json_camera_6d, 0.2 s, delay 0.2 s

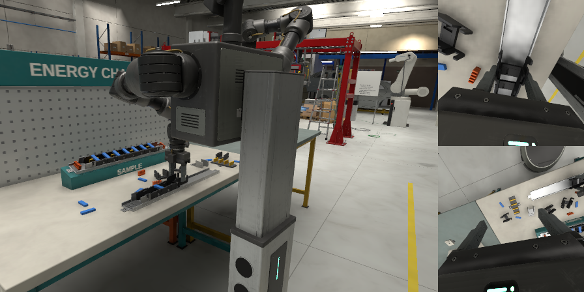R 138 -301 1424, -4 97 23, -64 15 -75, 110. L -185 139 1228, -4 97 23, 83 16 -54, 57. Base. Camera 476, 4 -97 -23
{"right": {"position": [0.138, -0.301, 1.424], "rotation": [0.764, 0.179, -0.620, -0.644, 0.153, -0.750], "gripper": 0.110}, "left": {"position": [-0.185, 0.139, 1.228], "rotation": [0.559, -0.172, 0.811, 0.829, 0.160, -0.537], "gripper": 0.057}, "base": [0.000, 0.000, 0.000]}

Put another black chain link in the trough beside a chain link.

{"right": {"position": [0.138, -0.301, 1.424], "rotation": [0.765, 0.178, -0.619, -0.643, 0.153, -0.750], "gripper": 0.110}, "left": {"position": [-0.185, 0.154, 1.232], "rotation": [0.559, -0.173, 0.811, 0.828, 0.162, -0.536], "gripper": 0.048}, "base": [0.000, 0.000, 0.000]}
